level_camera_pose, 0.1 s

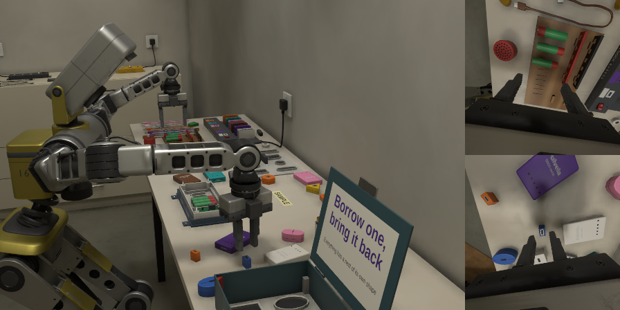R 17 571 1135, 0 100 0, 86 0 50, 28. L -246 540 2126, 0 100 -1, 97 0 24, 78. Base. Camera 1430, -1 30 95, 100 3 0
R504643534500600500586500550028 L439635781500600499597500524078 B500500500

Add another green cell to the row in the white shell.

L438641787500600500597500524078
